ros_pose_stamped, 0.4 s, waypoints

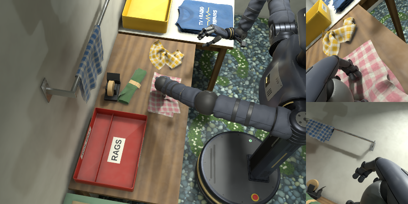R 377 -370 981, 80 38 -46, 50 0 87, 46, tips 14 17 124, 24 77 126, 7 77 126, -10 40 66, -21 40 59. L 545 -156 796, 0 1 -100, 3 100 1, 48, tips 15 -15 124, 24 -78 125, 6 -78 125, -10 -40 66, -21 -39 60. Base. Camera 554 766 2099, 3 -54 -84, -99 -11 3
right_pose: {position: {x: 0.3769, y: -0.3702, z: 0.9807}, orientation: {x: 0.533, y: 0.669, z: 0.465, w: 0.229}}
right_gripper: {position: 0.0457}
right_thumb: {thumb_x: 0.0144, thumb_y: 0.0166, thumb_z: 0.1242}
right_index: {index_x: 0.0238, index_y: 0.0773, index_z: 0.1257}
right_middle: {middle_x: 0.0066, middle_y: 0.0774, middle_z: 0.1256}
right_ring: {ring_x: -0.0098, ring_y: 0.0398, ring_z: 0.0663}
right_little: {little_x: -0.0214, little_y: 0.0395, little_z: 0.0591}
left_pose: {position: {x: 0.5447, y: -0.1564, z: 0.7959}, orientation: {x: 0.015, y: 1.000, z: 0.007, w: 0.002}}
left_gripper: {position: 0.0480}
left_thumb: {thumb_x: 0.0146, thumb_y: -0.0146, thumb_z: 0.1244}
left_index: {index_x: 0.0238, index_y: -0.0777, index_z: 0.1255}
left_middle: {middle_x: 0.0063, middle_y: -0.0777, middle_z: 0.1251}
left_ring: {ring_x: -0.0095, ring_y: -0.0400, ring_z: 0.0664}
left_little: {little_x: -0.0213, little_y: -0.0391, little_z: 0.0598}
base: {forward: 0.0000, left: 0.0000, turn_left: 0.000}

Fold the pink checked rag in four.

right_pose: {position: {x: 0.3776, y: -0.3708, z: 0.9802}, orientation: {x: 0.533, y: 0.669, z: 0.465, w: 0.228}}
right_gripper: {position: 0.0461}
right_thumb: {thumb_x: 0.0145, thumb_y: 0.0164, thumb_z: 0.1242}
right_index: {index_x: 0.0237, index_y: 0.0771, index_z: 0.1257}
right_middle: {middle_x: 0.0066, middle_y: 0.0771, middle_z: 0.1255}
right_ring: {ring_x: -0.0098, ring_y: 0.0399, ring_z: 0.0665}
right_little: {little_x: -0.0212, little_y: 0.0395, little_z: 0.0592}
left_pose: {position: {x: 0.5438, y: -0.1563, z: 0.7918}, orientation: {x: 0.016, y: 1.000, z: 0.011, w: 0.002}}
left_gripper: {position: 0.0650}
left_thumb: {thumb_x: 0.0152, thumb_y: -0.0092, thumb_z: 0.1245}
left_index: {index_x: 0.0239, index_y: -0.0922, index_z: 0.1250}
left_middle: {middle_x: 0.0064, middle_y: -0.0900, middle_z: 0.1255}
left_ring: {ring_x: -0.0095, ring_y: -0.0400, ring_z: 0.0665}
left_little: {little_x: -0.0210, little_y: -0.0391, little_z: 0.0600}
